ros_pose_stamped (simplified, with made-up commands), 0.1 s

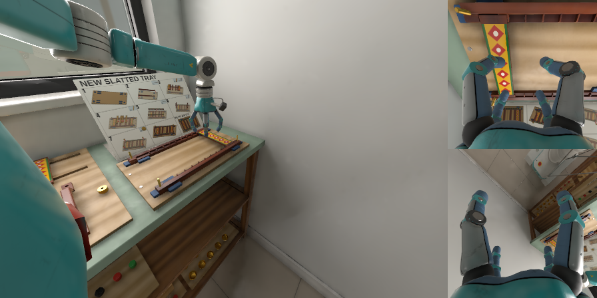R 444 -61 394, 0 0 -100, 0 100 0, 126, tips 0 -73 123, 72 0 123, 0 72 123, -72 0 123. L 505 476 85, -1 1 -100, -71 -71 0, 75, tips 0 44 123, 44 0 123, 0 -44 123, -45 0 123. Base. Head 42 32. Camera 143 60 331, 63 57 -53, 67 -74 0
right_pose: {position: {x: 0.4438, y: -0.0608, z: 0.3944}, orientation: {x: 0.000, y: -1.000, z: 0.000, w: 0.001}}
right_gripper: {position: 0.1261}
right_thumb: {thumb_x: 0.0000, thumb_y: -0.0726, thumb_z: 0.1232}
right_index: {index_x: 0.0724, index_y: 0.0000, index_z: 0.1233}
right_middle: {middle_x: 0.0000, middle_y: 0.0724, middle_z: 0.1233}
right_ring: {ring_x: -0.0724, ring_y: 0.0000, ring_z: 0.1233}
left_pose: {position: {x: 0.5045, y: 0.4763, z: 0.0849}, orientation: {x: -0.924, y: 0.382, z: 0.004, w: 0.001}}
left_gripper: {position: 0.0754}
left_thumb: {thumb_x: 0.0000, thumb_y: 0.0444, thumb_z: 0.1228}
left_index: {index_x: 0.0441, index_y: 0.0000, index_z: 0.1228}
left_middle: {middle_x: 0.0000, middle_y: -0.0444, middle_z: 0.1229}
left_ring: {ring_x: -0.0446, ring_y: 0.0000, ring_z: 0.1231}
base: {forward: 0.0000, left: 0.0000, turn_left: 0.000}
head: {pan: 0.731, tilt: 0.556}

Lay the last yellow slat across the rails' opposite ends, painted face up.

right_pose: {position: {x: 0.4443, y: -0.0611, z: 0.3941}, orientation: {x: 0.000, y: -1.000, z: 0.000, w: 0.000}}
left_pose: {position: {x: 0.4958, y: 0.4825, z: 0.0854}, orientation: {x: -0.924, y: 0.382, z: 0.005, w: 0.000}}
left_gripper: {position: 0.0761}
left_thumb: {thumb_x: 0.0000, thumb_y: 0.0450, thumb_z: 0.1228}
left_index: {index_x: 0.0444, index_y: 0.0000, index_z: 0.1227}
left_middle: {middle_x: 0.0000, middle_y: -0.0456, middle_z: 0.1229}
left_ring: {ring_x: -0.0458, ring_y: 0.0000, ring_z: 0.1231}
base: {forward: 0.0002, left: 0.0000, turn_left: 0.000}
